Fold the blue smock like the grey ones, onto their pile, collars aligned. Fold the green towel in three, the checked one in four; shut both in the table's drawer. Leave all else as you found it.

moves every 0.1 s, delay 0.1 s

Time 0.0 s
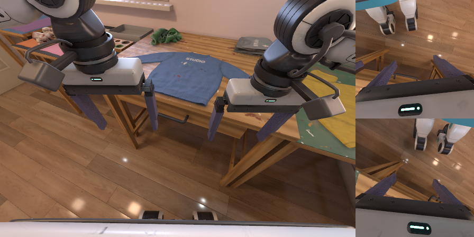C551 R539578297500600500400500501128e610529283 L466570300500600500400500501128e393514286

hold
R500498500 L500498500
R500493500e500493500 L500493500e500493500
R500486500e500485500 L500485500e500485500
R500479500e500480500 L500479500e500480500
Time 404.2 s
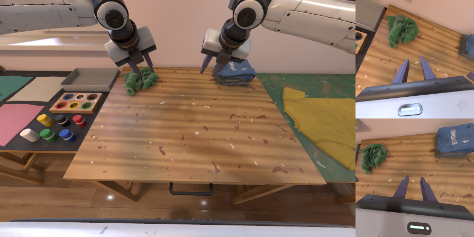C551 R529571369489585551597520488040e597520288 L467570368504585552590474536038e402510287

B535500500
B525500500
B514500500
hold
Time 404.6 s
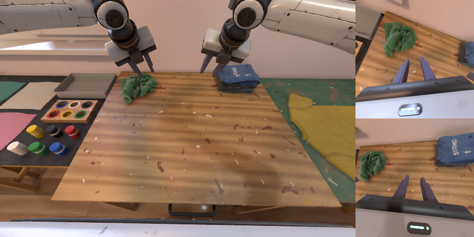C551 R529571369489585551597520488040e597520290 L467571368504585552590474536038e402510289

hold
hold
hold
hold
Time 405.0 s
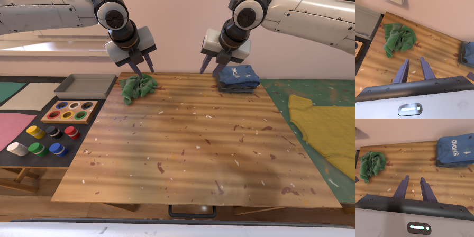C550 R528570369489585551597520488040e597520291 L467570369504585553590474535038e402510291

hold
hold
R502501497499500500500 L496503500499499501503
R504501493498499499500 L490508501497498501500
R507501489498499498500 L485512501496498502500
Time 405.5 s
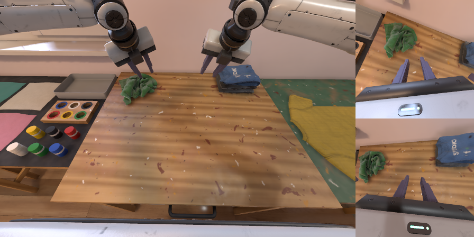C551 R529571368489586551597520488040e597520291 L465571368502586552590475537038e402510291

R509502485497499498500 L480515502495497502500
R512503481496498497500 L476520502493496503500
R514503478495497497500 L471524502491495504500
R515504476495498497500 L469526502491495505500
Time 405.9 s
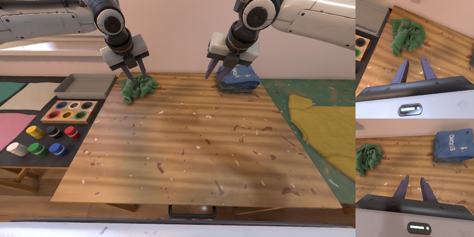C550 R534572361491588546598515490040e601520288 L456579369496590543589483543041e401513291

R516505474495497496500 L468528503491494505500
R516506473494494495500 L471531504492493503500e506509506
R517507473494490495497 L476534504492492501500e506513506
R517508474495489495500 L480533505494491500500e506518507
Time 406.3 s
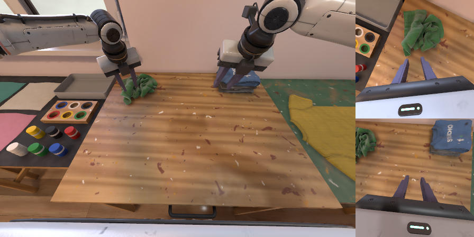C551 R541574350493592539600509496040e607520284 L443592371488595530584494553041e402518293

R516508475496489495500 L483533505495491500500e508517507
R513507479496490495500 L486529504495492501500
R510505484496492496500 L489524503496494501500
R507504489497495497500 L493518503498497500500
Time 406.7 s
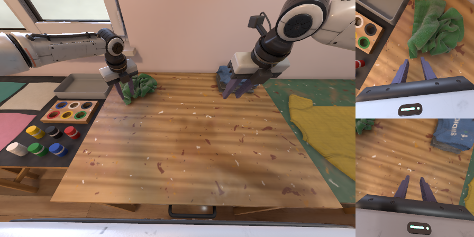C550 R547577340495594533599502512037e614521278 L436605373485597520577499564041e406525296

R504503493499497499500 L495512502499498500500
L497506501500499500500
hold
hold
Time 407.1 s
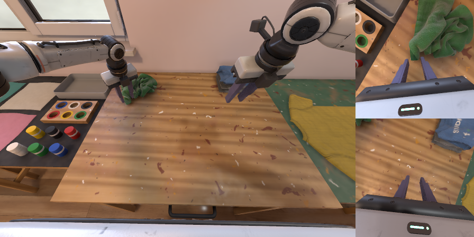C550 R549578337495595531599500516037e616521276 L434610373484597518575500566041e408528297

hold
L499504502
L498510503
L497515503
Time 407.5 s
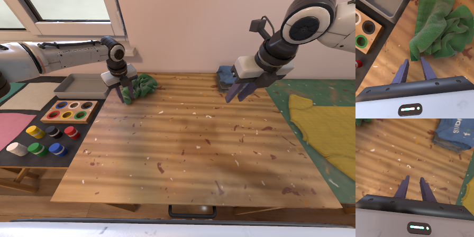C550 R549578337495595531599500516037e615521276 L433611374484597518575500566041e408529298

L497517504
L498516504
L498512503
L498506501
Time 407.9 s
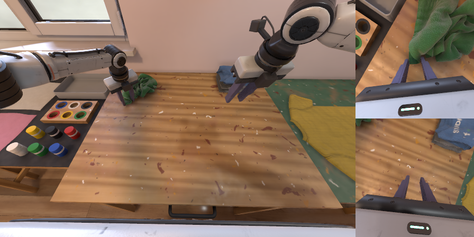C551 R549578337495595531599500516037e615521276 L432618375484597518575500566041e409533298

hold
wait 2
L500500500500500500490
L500500500500500500490
L500501500500500500490
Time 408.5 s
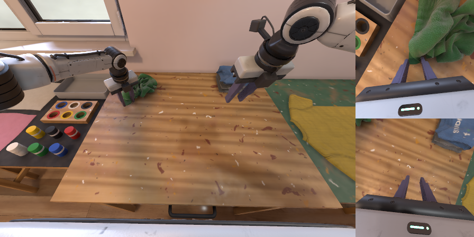C550 R549578337495595531599500516037e615521276 L432619375484597518575500566041e410534298

L500501500500500500490
hold
hold
hold
hold
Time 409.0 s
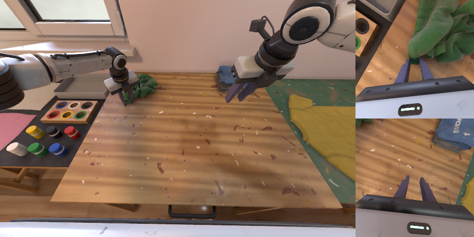C550 R549578337495595531599500516037e615521276 L432619375484597518575500566028e409534298

hold
hold
L500500500500500500490
L500500500500500500490
L499500500500500500495
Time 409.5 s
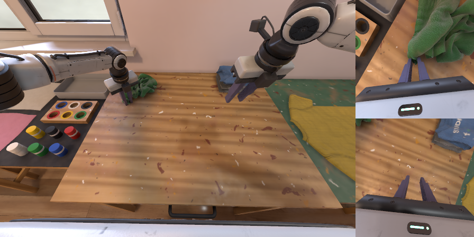C550 R549578337495595531599500516037e615521276 L432619375484597518575500566018e409534298

hold
hold
L500501501
L500501500500500500493
L500501500500500500493
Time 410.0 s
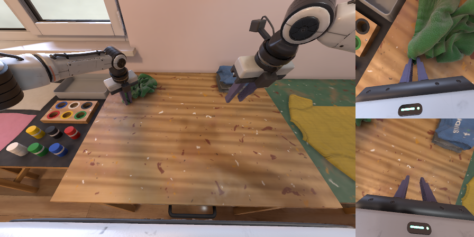C550 R549578337495595531599500516037e615521276 L432619376484597518575500566013e409534298

R500500500
hold
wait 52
L501499497
L503494494
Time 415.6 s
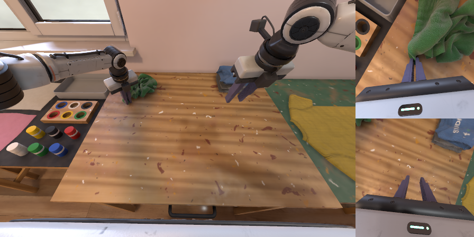C550 R549578337495595531599500516037e615521276 L432618376484597519575500566007e409534298

L504489492
L505484491e494487497
L506482490e494486497
L506483490e494487496
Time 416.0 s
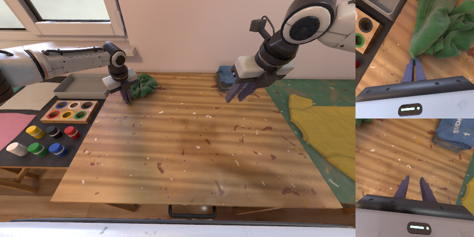C551 R549578337495595531599500516037e616521276 L434613372484597519575500566006e406529297

L505486492
L504490494
L502495496
hold
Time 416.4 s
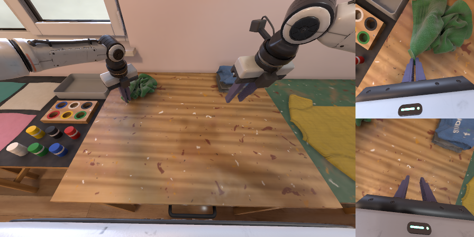C551 R549578337495595531599500516037e616521276 L436608369484597519575500566006e405526296

L500500500
hold
hold
hold
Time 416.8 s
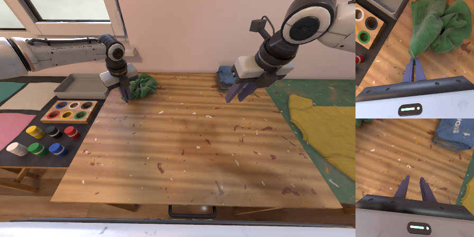C551 R549578337495595531599500516037e616521276 L436607368484597518575500566006e405526296

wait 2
L501500499
hold
L500500500
hold
L501499498
L503498493
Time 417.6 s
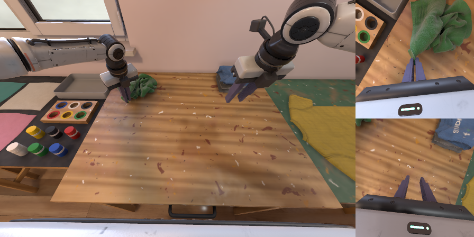C551 R549578337495595531599500516037e616521276 L436607368484597518575500566006e405526296

L506496487499501499500
L509494482498502499500
L512492477498502499500
L514492473498502498500
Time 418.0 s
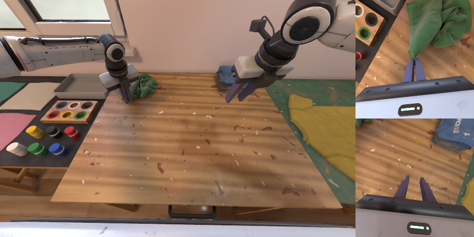C551 R549578337495595531599500516037e616521276 L439606363485597518577500564006e402524294

L515491471498503498500
L515492470497503498500e493490494
L516494470497502498500
L516496471497502499500
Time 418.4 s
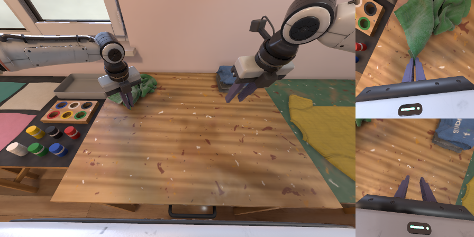C550 R549578337495595531599500516037e616521276 L445602351489598515579500561006e398521291

L517498470497502499500
L517499470497502498500
L517501470497502498500
L517502471497502498500
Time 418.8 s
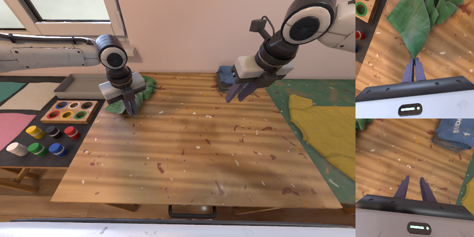C551 R549578337495595531599500516037e616521276 L452601338491599512581500559006e396519290

L518502471497502498500e501497500
L518502470497502498500
L518503470497501498500
L519505472497501498500
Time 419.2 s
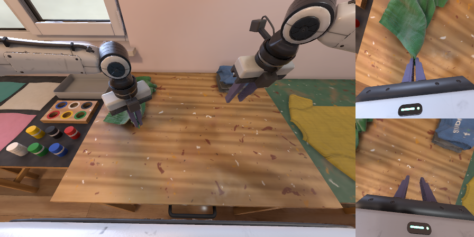C551 R549578337495595531599500516037e616521276 L460601325494599509582500557006e396519290

L519507473497501499500
L520507473497500499500
L519506475498500498500
L517506477498500498500e509499505
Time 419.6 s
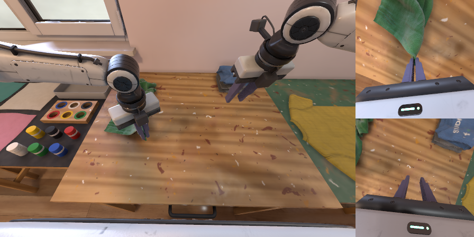C551 R549578337495595531599500516037e616521276 L469604313496600505583500556006e400520292

L514506481
L511504486
L506502492
L502501497499500499500
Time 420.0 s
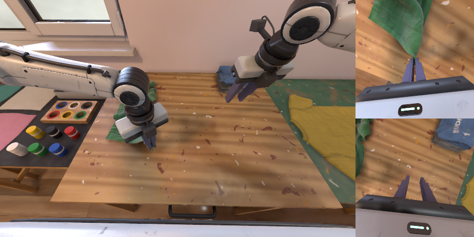C551 R549578337495595531599500516037e615521276 L475606304498600504583500556006e404520295

hold
L500500500
hold
hold
R502501498499499499500 L505499502502500498500
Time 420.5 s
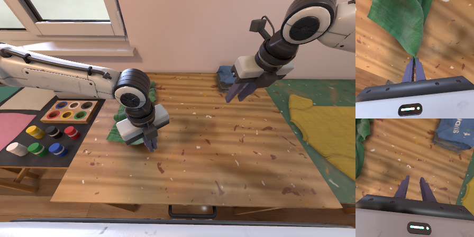C551 R549578337495595531599500516037e616521276 L475607303498600503583500556006e404520295

R505503495498497499497 L511497504504499496500
R508505492498495499500 L516496505506498493500
R509506490498494500500 L521495507507498490500
R510507488497493499500e510502489 L524495509509497488500
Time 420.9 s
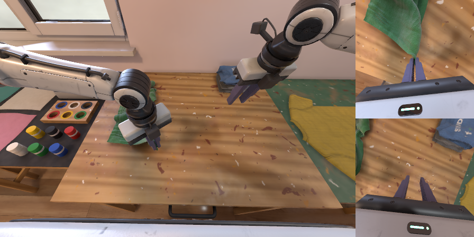C551 R551579335495596529598500520034e617522275 L480606305504600508581492557006e404520294

R511508487496492499500e509501489 L527495510510496487500
R509508487496492499500 L528497510510497486500
R506508487497492500500 L527500510510497486500
R501508487498492500500 L525504510511497486500
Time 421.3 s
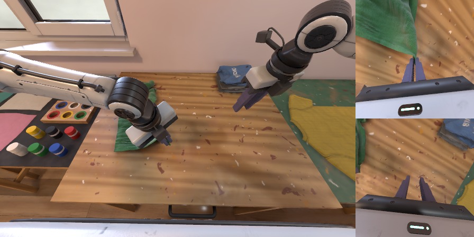C550 R555582330493597523595500531034e621523270 L491604309522595523575469558006e403523295

R498507486498493501500 L525507510511498486490
R496507486497493501500 L525508510511498486500
R496506486497493501497 L524509510511498486500
R497506488498494500500 L524511508511498487500
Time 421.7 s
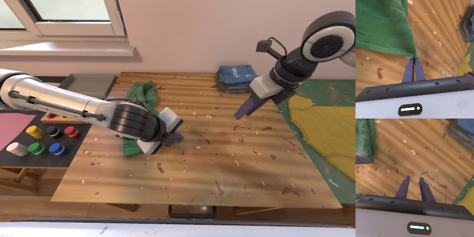C550 R555586324489598519591502542034e623525268 L502607314539584538564445554006e403532295

R498505490499495500497 L524512507510498487500
R499503494499497500497 L523513505509499489500e507535498
R499501498 L519513502508499491500e508532497
L515511500506499493500
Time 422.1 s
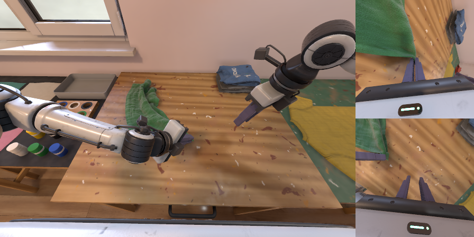C551 R554588320488598516587503548031e624526266 L512612316552569550551428547004e405548295

L510509500504500495500
L505504501
R500500500 L502501500501500499500
hold
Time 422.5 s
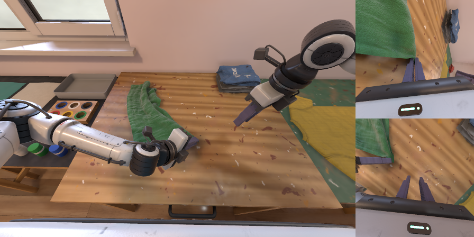C551 R553588320488598516587503548031e624526267 L517616316556562554545422543004e407556294

hold
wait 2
L500499501500500500510
L501499501500500500509
L502498501
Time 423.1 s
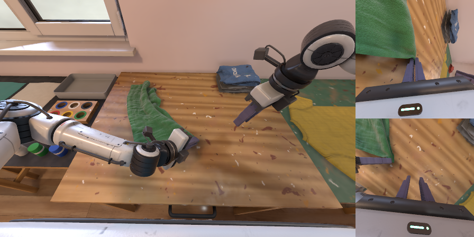C551 R553588320488598516587503548031e624526267 L517616316556562554545422543004e407556294

L502497501501500499518
R499500500500502501500 L501496500
R498501499499506502500 L499496498500500500500
R497502499498511502500 L497497494
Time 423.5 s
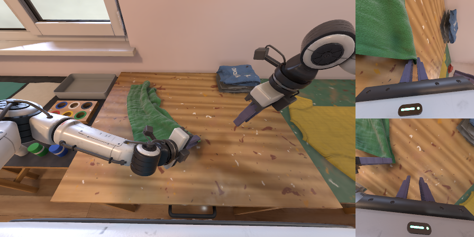C551 R553588320487598516588504547031e624526266 L518615317557561555545421542021e408556294

R496502499498515503500 L496497490
R495502499498517503500 L495498488
R495503499498518503500 L494497489499499500500
R494503500497517503500e497497504 L490495491495498500503
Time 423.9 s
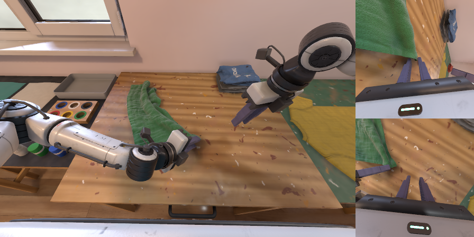C551 R552589319487598516596508528031e624527267 L516613313557562555545421542022e407556294

R494503500496517503500 L485493493490496501500
R493503500495517503500 L482491494486495501500
R493504500494517503500 L481491495485494501504
R493504500495516503500 L481491495485494501500e484474497
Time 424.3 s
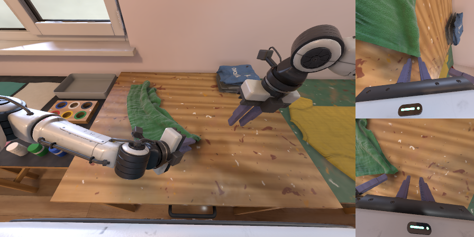C550 R549590319486598514599514501031e622526270 L510610309553569549543428555022e402551293

R493504500495516502500 L481491495485494500500
R493504500495517502500 L480490495485494500500
R492504500494517503500 L480490495485494501500
R491503500495516503500 L481491495485494501500
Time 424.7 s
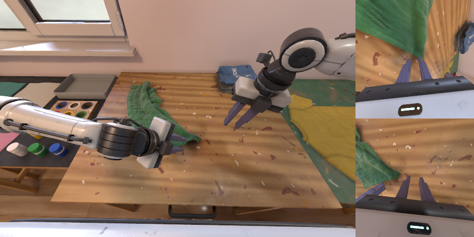C550 R546592319485599509595516475031e619527273 L502606307549579537537443573026e395541290

R491504501495516502500 L482493495486494502500
R489504501496517501500 L481496496489492503500
R487505501496517500500e490497511 L482499498491490504503
R486505501496517500500e488496512 L482500498492490505500
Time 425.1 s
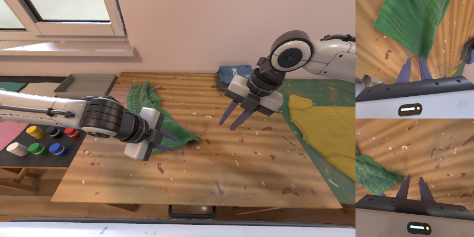C551 R542594319484599506585517450031e617527276 L493603305544586525530460586026e389535286

R485504501496517500500 L482501499492490505500
R486504501496517500500 L482501499492489505500
R486504501496517500500 L482500499492489505500
R486505500496518500500 L482500498492490505500
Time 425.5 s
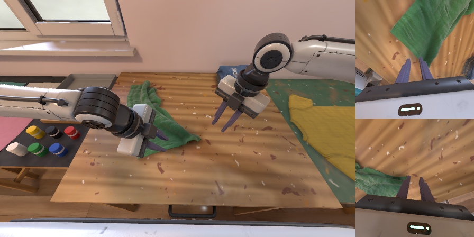C551 R535596320486599503567512427031e610526283 L485603305533592520516474595029e388532285

R485505501496518500500 L482500499492490505500
R485505501496517500500 L482500499492490505500
R486505501496517500500 L482500498492490505500
R486505501496517500500e489497508 L482500498492489505500
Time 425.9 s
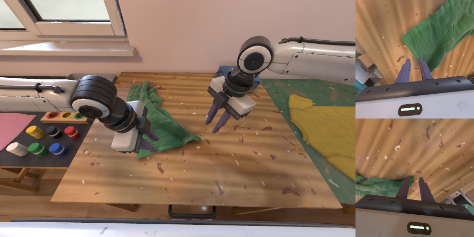C551 R529598320486599501548507413031e606527286 L478603304525596514504485599029e387531284

R486505501496517500500 L482501499492490505503
R485505501497516500500 L482502499493490504500
R484508500497515500500 L484505500494491504500e496497497
R483512501498509500500 L488510501496495503500
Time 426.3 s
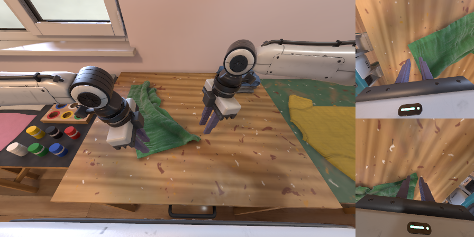C551 R522600320486599498521501402031e598527291 L469604303516599505487497599032e385530283

R484516501 L492515502
R486515500 L494515502
R490511500 L496510502
R495505500 L498505501
